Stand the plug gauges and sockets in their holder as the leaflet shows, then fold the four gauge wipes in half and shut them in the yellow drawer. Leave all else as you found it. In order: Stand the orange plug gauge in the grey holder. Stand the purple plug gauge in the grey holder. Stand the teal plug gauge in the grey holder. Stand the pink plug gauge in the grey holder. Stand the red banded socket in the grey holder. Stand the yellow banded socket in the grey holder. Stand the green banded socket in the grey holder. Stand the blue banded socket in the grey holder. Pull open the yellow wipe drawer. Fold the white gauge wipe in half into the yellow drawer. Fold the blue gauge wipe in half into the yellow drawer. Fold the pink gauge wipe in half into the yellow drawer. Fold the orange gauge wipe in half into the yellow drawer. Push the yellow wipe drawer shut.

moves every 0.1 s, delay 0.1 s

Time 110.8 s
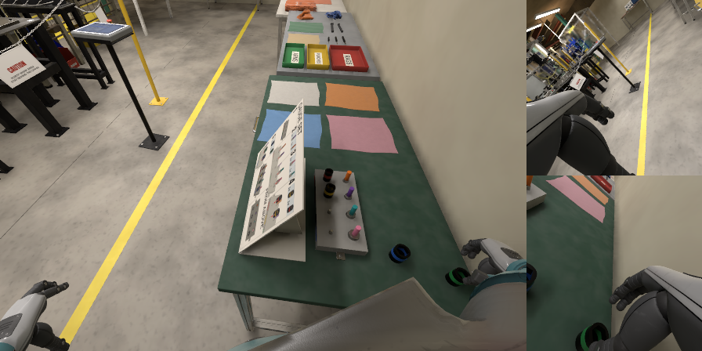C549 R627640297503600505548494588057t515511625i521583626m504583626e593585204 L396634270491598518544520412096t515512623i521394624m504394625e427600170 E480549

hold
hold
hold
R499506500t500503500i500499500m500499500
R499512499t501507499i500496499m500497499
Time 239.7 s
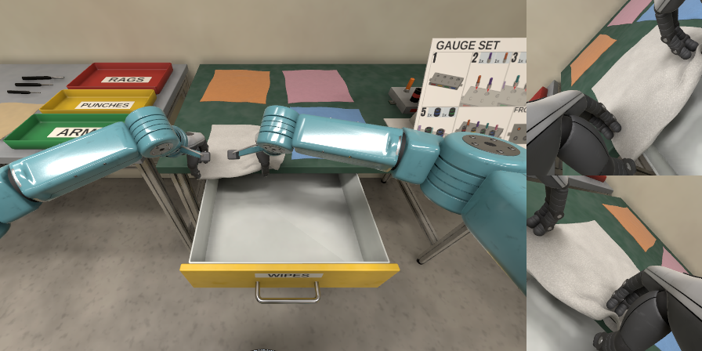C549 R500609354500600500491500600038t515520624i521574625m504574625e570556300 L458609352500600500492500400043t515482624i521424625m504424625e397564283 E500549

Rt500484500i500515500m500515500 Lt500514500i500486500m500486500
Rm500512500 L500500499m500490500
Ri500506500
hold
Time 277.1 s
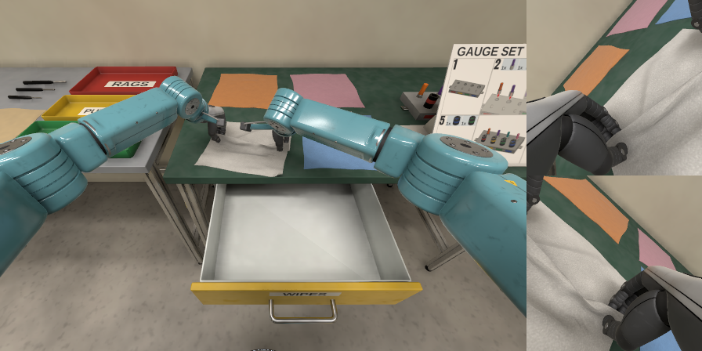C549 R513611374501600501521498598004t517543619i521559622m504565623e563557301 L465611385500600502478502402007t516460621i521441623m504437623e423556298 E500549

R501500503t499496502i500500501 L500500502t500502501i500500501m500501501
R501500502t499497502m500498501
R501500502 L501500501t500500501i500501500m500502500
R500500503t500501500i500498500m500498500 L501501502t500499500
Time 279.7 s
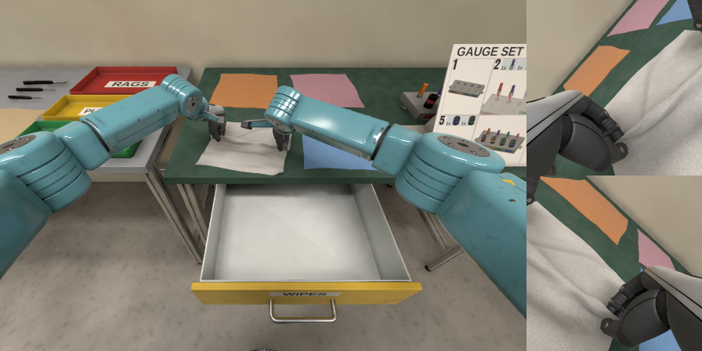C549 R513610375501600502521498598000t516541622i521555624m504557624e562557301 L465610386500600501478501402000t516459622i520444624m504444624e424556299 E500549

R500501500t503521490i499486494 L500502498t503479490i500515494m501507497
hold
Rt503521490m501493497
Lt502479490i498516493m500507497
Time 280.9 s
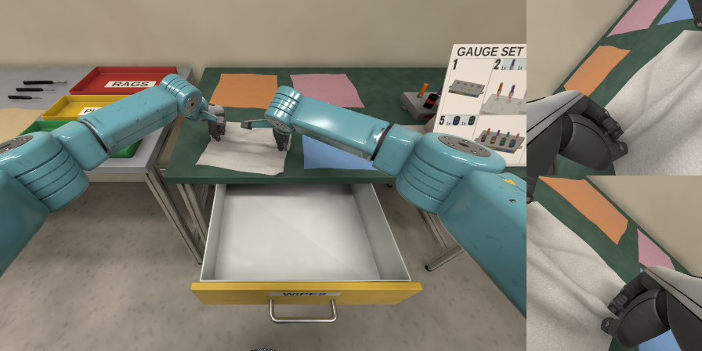C549 R513610375501600501521498598000t515541622i519556624m505557624e562557301 L465610385500600501478501402000t516458622i521444625m504445624e423556298 E500549

R500488500 L500489500m501508497
R499487500 L500487500
R500484499 L501484499500499500500i498517493
R500480499 L500480498
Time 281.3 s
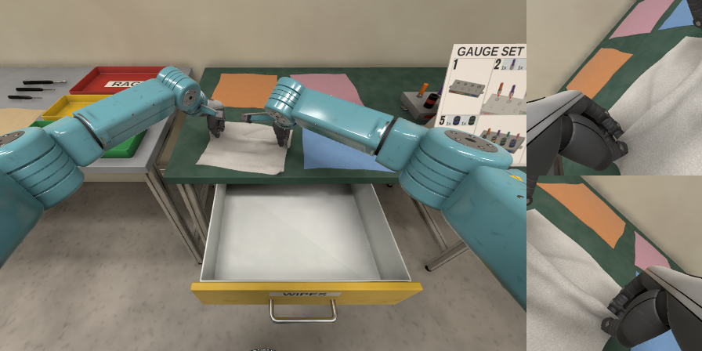C549 R513604375501600502521498598000t515541622i519556624m505557624e563555301 L465605385500600501478501402000t516458622i521444625m505445624e422554299 E500549

R500478499499499500500 L500478496
R500478498 L500478496500499500500t503477490
R500479498500499500500e505487502 L500478496
R501479498500499500500 L500478495500499500500
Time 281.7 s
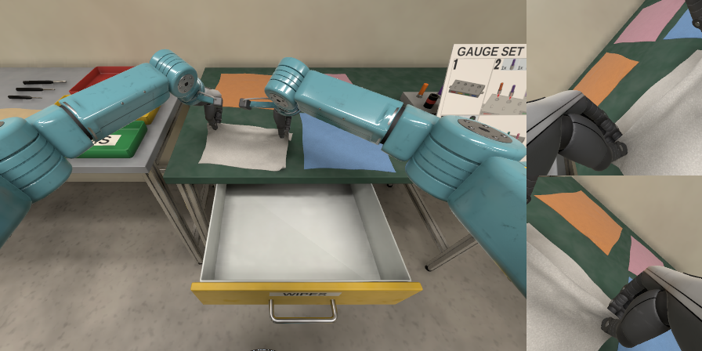C549 R513595374501600501520499598000t515541622i519556624m505557624e565550302 L465595383500600501480501402000t515458623i518444625m505445624e419550299 E500549

R504481496500497500500 L503481490500497500500t503477489i501518492e492489499
R507484494499494500500 L507484485499494500500m500508496e493490499
R510485492499493500500 L508486483499493500500e494492499
R510486493499493500500 L509486482499493500500
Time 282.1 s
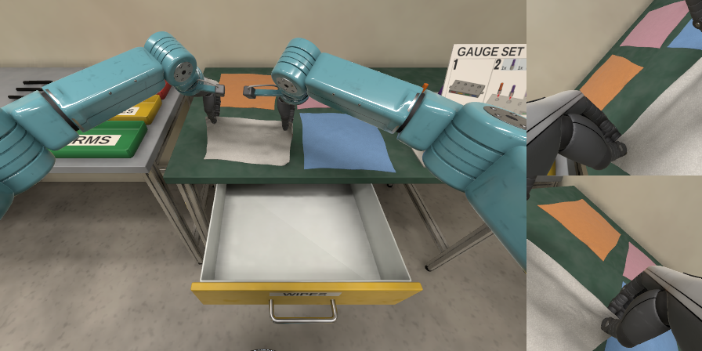C549 R516588372501600501513499599000t515541622i519556624m505557624e570547302 L467588378500600501487501401000t514458623i516444625m504445624e416546298 E500549

R509486493500493501500 L508485482499493500500
R509486493500493500500 L508486482499493500500
R510486493499493500500 L508486482500493500500
R511487492499493500500 L509487482500493500500
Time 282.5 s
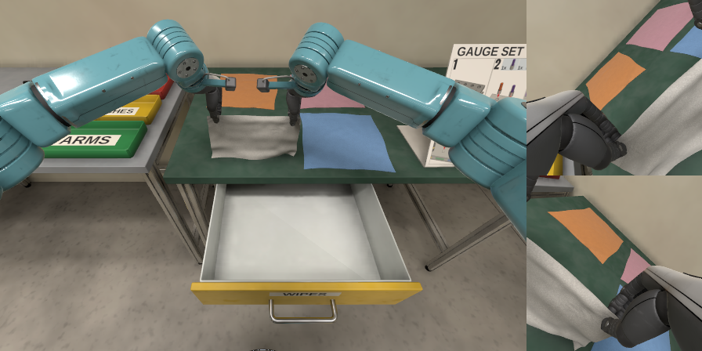C549 R520582369500600500503500600000t516541622i519556624m505557624e577545301 L471582370500600500497500400000t514458623i516444625m504445624e414544298 E500549

R514492486m500493497 L513492480
R517497480 L518498478499498500500
R519501476 L520501476
R519502476i501485494 L519502476
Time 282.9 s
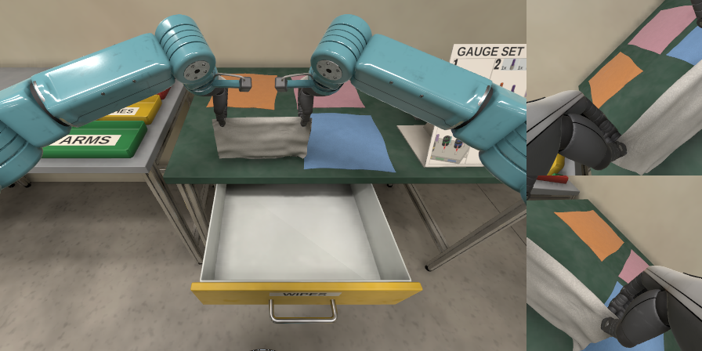C549 R526580362500600501500499600000t516541622i519556624m504557624e588545298 L477580361500600500501500400000t514458623i516444625m504445624e415543298 E500549

R519502476t503522490 L519502476e505498502
R519501476499499500500e526499487 L520501476
R519501476m500492497 L520500476
R520501477 L519501477
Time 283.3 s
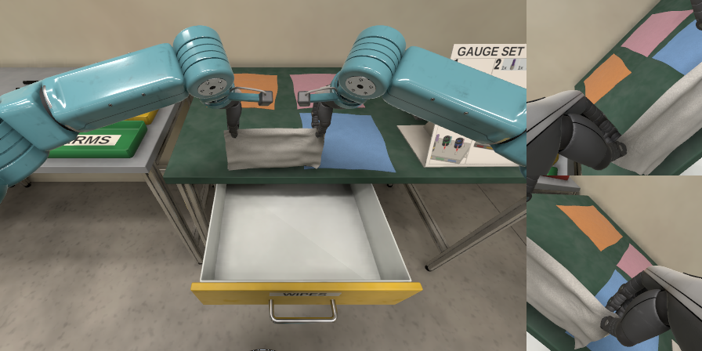C549 R534581352500600500499500600000t517542622i522556624m504555623e599546292 L486580351500600500501500400000t514458623i516444625m504445624e418543299 E500549

R519502477i498484493 L519502477
R518503477t502522490 L518503477
R515506476 L515507476
R511511476m501495498 L511511476
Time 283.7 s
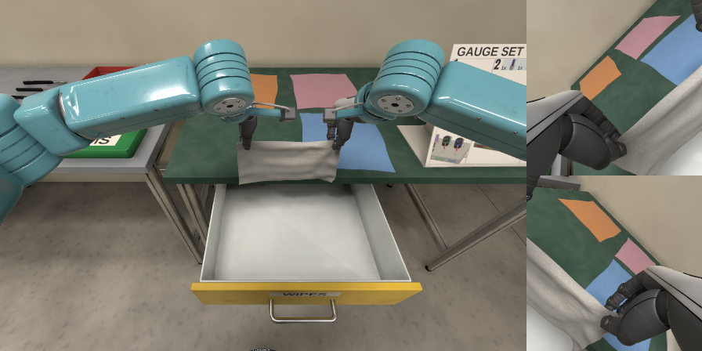C549 R542582342500600500499500600000t518543622i524556625m504553623e608547286 L493582341500600500501500400000t514458623i516444625m504445624e422545300 E500549

R508514476 L508513476
R507514476 L507514476
R508514476m500494498 L508514476
R508513478 L508513478e506505501
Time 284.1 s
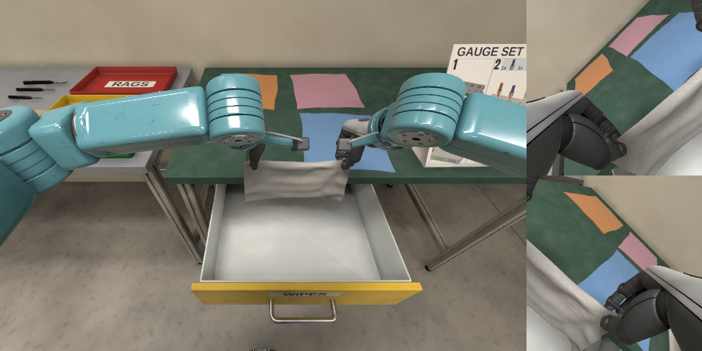C549 R545588332500600500499500600000t518543622i524556625m505553624e614550280 L496588331500600500501500400000t514458623i516444625m504445624e423549300 E500549

R505508486e508500492 L505508486
Rt501522489i496483493m500495497e503497498 L502503495
hold
hold
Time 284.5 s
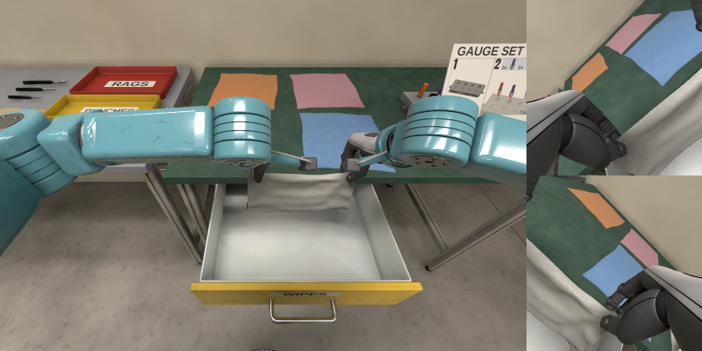C549 R547590328500600500499500600000t518543622i524555625m504552623e616550278 L498590327500600500501500400000t514458623i516444625m504445624e425549300 E500549

hold
hold
Rt501523489
hold
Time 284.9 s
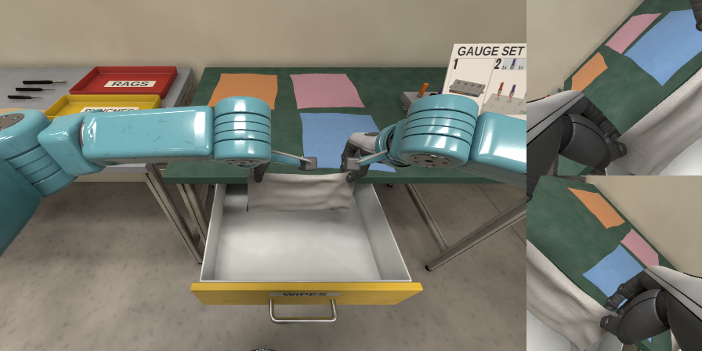C549 R547589328500600500499500600000t518543622i524555625m504552623e616549278 L498590328500600500501500400000t514458623i516444625m504445624e425549300 E500549

hold
hold
Ri496482492m501495497
hold
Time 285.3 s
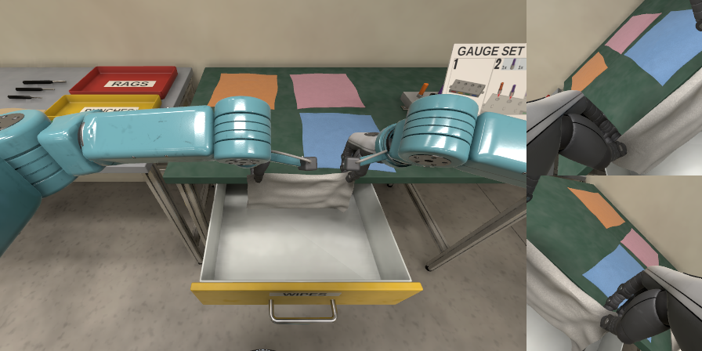C549 R547589328500600500499500600000t518544623i526555625m504552623e616549278 L498590328500600500501500400000t514458623i516444625m504445624e424549300 E500549

hold
Ri492486494
Rm500494498
hold
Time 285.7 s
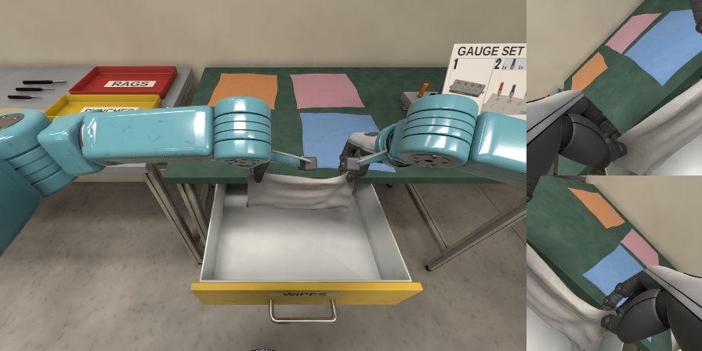C549 R546589328500600500499500600000t516545622i525554625m504552623e616550278 L498590328500600500501500400000t514458623i516444625m504445624e424549300 E500549

Ri495484492
Ri496483492
hold
Ri494484493
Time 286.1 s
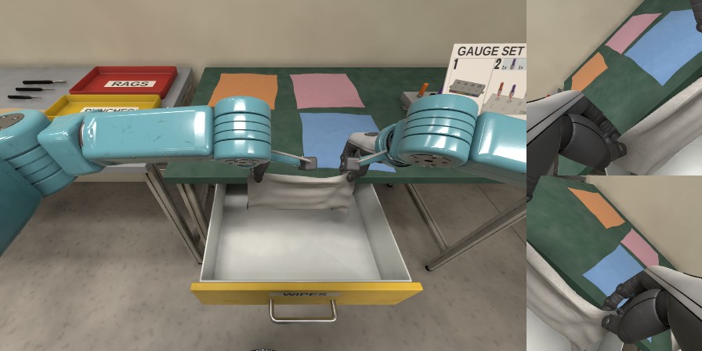C549 R547589328500600500499500600000t517544622i529552624m504552624e616550278 L498590328500600500501500400000t514458623i516444625m504445624e424549300 E500549

Rt501523489i491487494
Ri491486494m501494497
Ri493485493
Ri496482492
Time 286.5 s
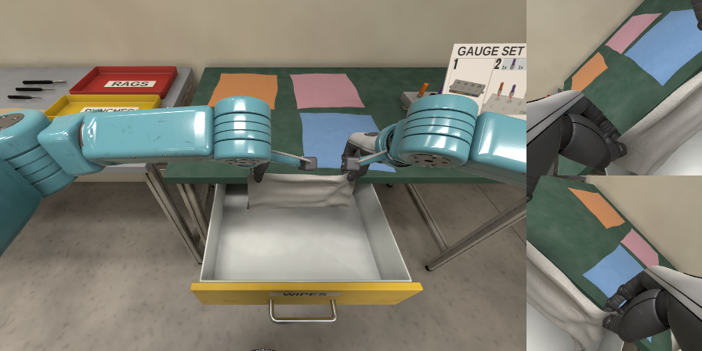C549 R546589328500600500499500600000t515546622i522555625m504552623e616550278 L498590328500600500501500400000t514458623i516444625m504445624e424549300 E500549

hold
hold
hold
hold
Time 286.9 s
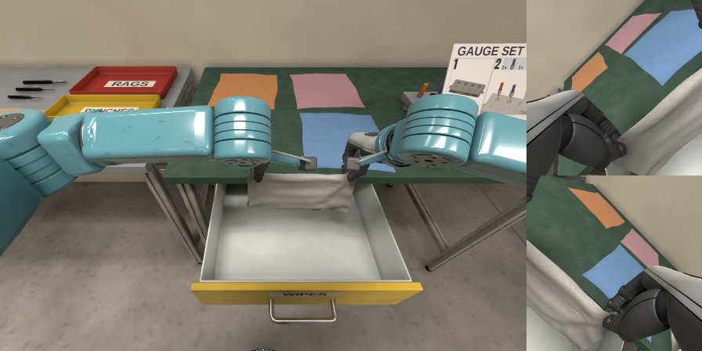C549 R547589328500600500499500600000t515546622i522555626m504552623e616550278 L498590328500600500501500400000t514458623i516444625m504445624e424549300 E500549

hold
hold
hold
hold
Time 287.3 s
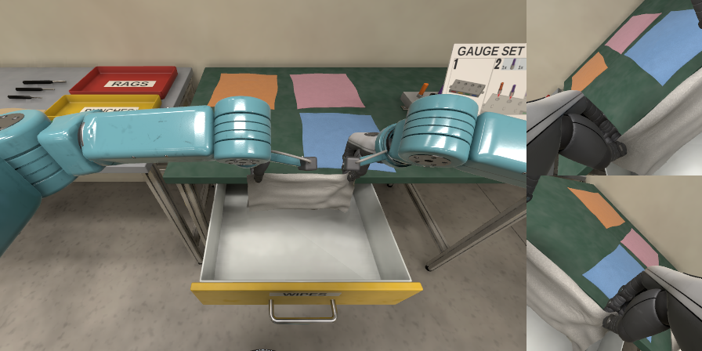C549 R547589328500600500499500600000t515546622i522555626m504552623e616550278 L498590328500600500501500400000t514458623i516444625m504445624e424549300 E500549

hold
hold
hold
hold
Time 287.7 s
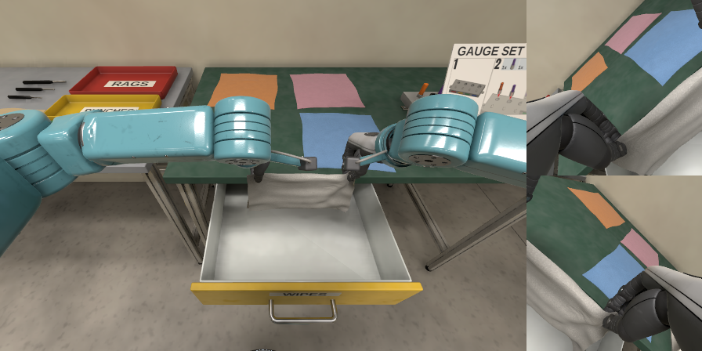C549 R546589328500600500499500600000t515546622i522555626m504552623e616550278 L498590328500600500501500400000t514458623i516444625m504445624e424549300 E500549

hold
hold
hold
R499510493 L499509492500501500500
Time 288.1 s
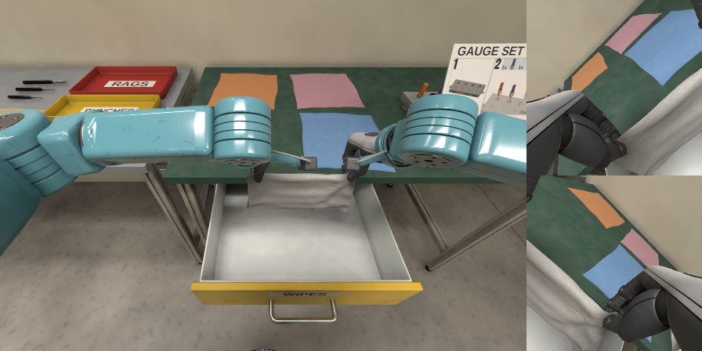C549 R546589328500600500499500600000t515546622i522555626m504552623e616550278 L498590328500600500501500400000t514458623i516444625m504445624e424549300 E500549

R498520485500499500500 L498519485500502500500
R497525480500498500500 L497524481500502500500
R497524481500498500500 L497524481500502500500
R497524481500498500500 L497524481
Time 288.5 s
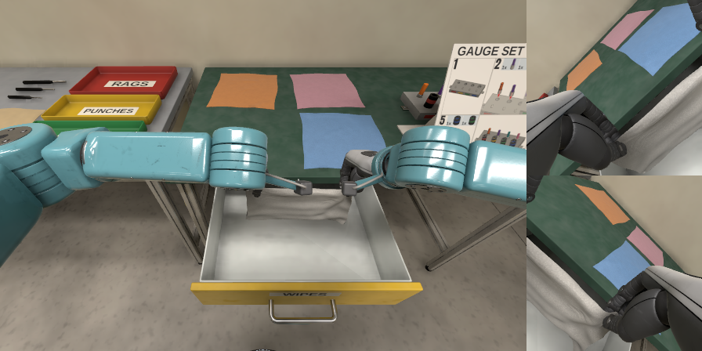C549 R545598321500600500497500600000t515546622i522555626m504552623e617554275 L497598321500600500498500400000t514458623i516444625m504445624e423554299 E500549

R497524481500498500500 L497524481500502500500
R497524481500498500500 L497524481
R497523481 L497523481500502500500e497511495
R498520483500499500500 L498520483
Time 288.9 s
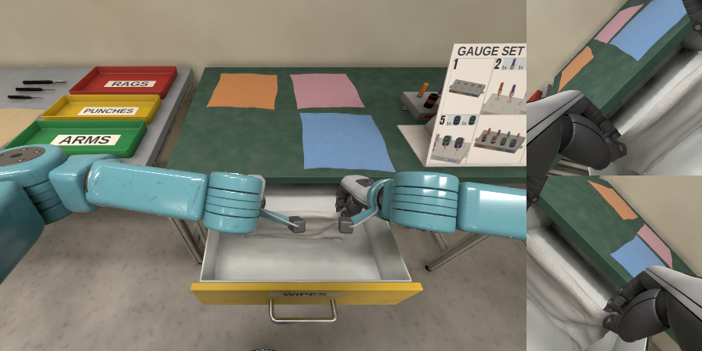C549 R544609313500600500494500600000t515546622i522555626m504552623e618560272 L495608313500600500496500400000t514458623i516444625m504445624e421561296 E500549

R500516485 L500517484
R501515485 L500516485
R500515485 L500514485
R499515485 L500514485
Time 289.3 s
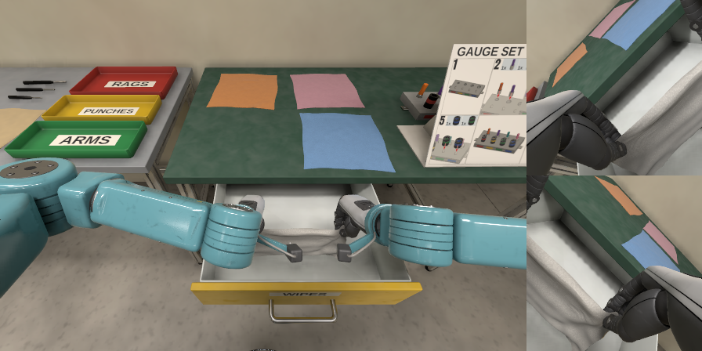C549 R544615307500600500494500600000t515546622i522555626m504552623e618563269 L495615306500600500495500400000t514458623i516444625m504445624e422565295 E500549

R500514487 L500514487
R501513494e500503498 L500514494
R500512501 L500512501
R500511505 L500511505
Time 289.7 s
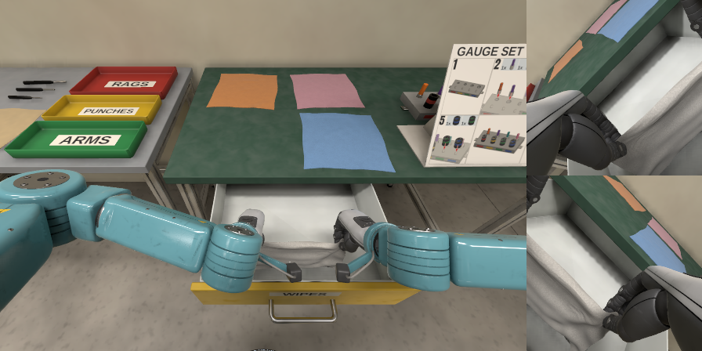C549 R544621304500600500494500600000t515546622i522555626m504552623e618565268 L495621303500600500495500400000t514458623i516444625m504445624e422569294 E500549

R500511506 L499511506e499500499
R500511509 L500512509
R500512512 L500512513
R500513513 L500513514
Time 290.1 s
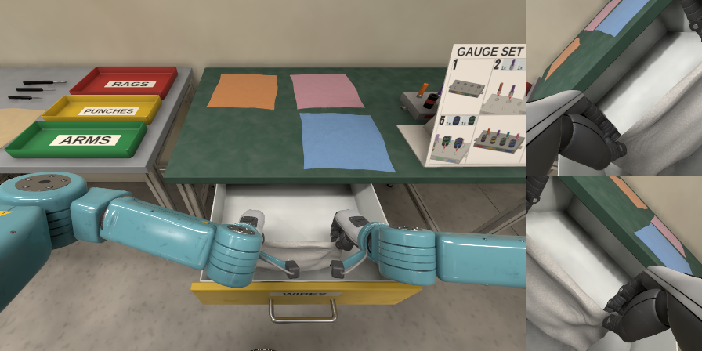C549 R544626308500600500494500600000t515546622i522555626m504552623e617567268 L495626307500600500496500400000t514458623i516444625m504445624e422570293 E500549

R500514514 L499513514
R500513514 L500513513
R500513514 L500514513
R500513514 L500513513
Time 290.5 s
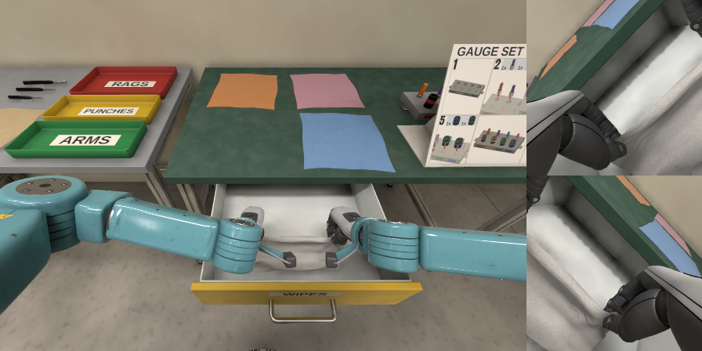C549 R544631313500600500494500600000t515546622i522555626m504552623e616569269 L495631313500600500496500400000t514458623i516444625m504445624e422571292 E500549

R500513514 L500513514
R500513514501500500500 L500512515e502500501
R500512515 L500512515501500500500e503500501
R500512515502500500500 L500511515e503501500
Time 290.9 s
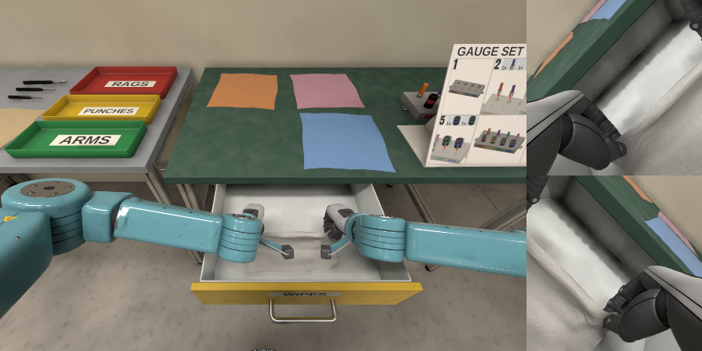C549 R544637319500600500494500600000t515546622i522555626m504552623e613571271 L495637319500600500496500400000t514458623i516444625m504445624e422571292 E500549

R500511515 L500512515502500500500e503503499
R500512514502500500500 L500512515
R500512515 L500512515502500500500
R500510514502500501500 L500510514502500499500
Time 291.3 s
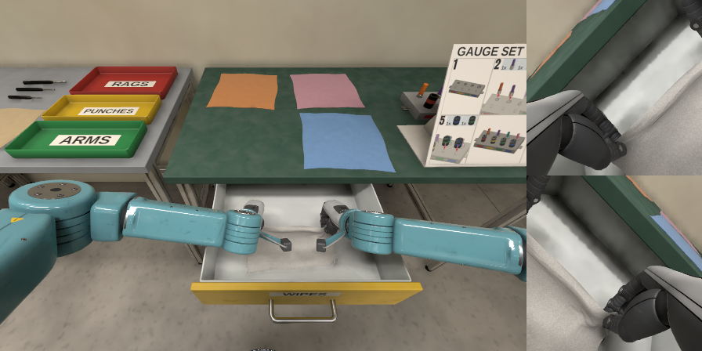C549 R544642326500600502494498600000t515545622i522555626m504552623e611573272 L495642325500600503496503400000t514458623i516444625m504445624e424573292 E500549

R500508513502500501500e495501504 L500508512502500499500
R500508512502500500500 L499507512502500500500
R500507512502500500500 L499507511502500500500
R500505507502500500500 L500505507
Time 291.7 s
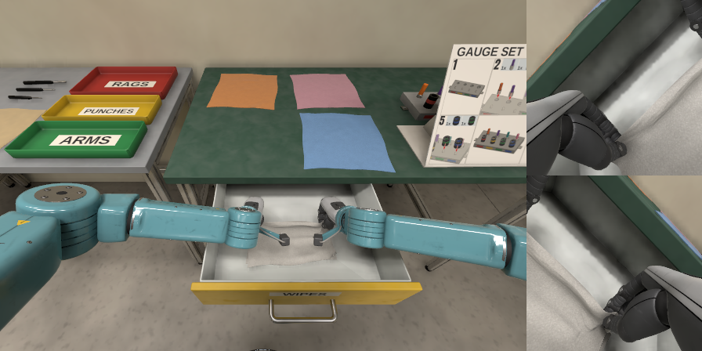C549 R544645331500600505494495600000t515545622i522555626m504552623e608574274 L495645331500600505496505400000t514458623i516444625m504445624e425574291 E500549

hold
hold
hold
R501500502501500500500t503519491i498484493m501495498 L500501502502500500500t504480491i503517493m501507497
R500501503503500500500t502509496i498491496m501499500 L500501503504500500500t502490496i503511496m500502499
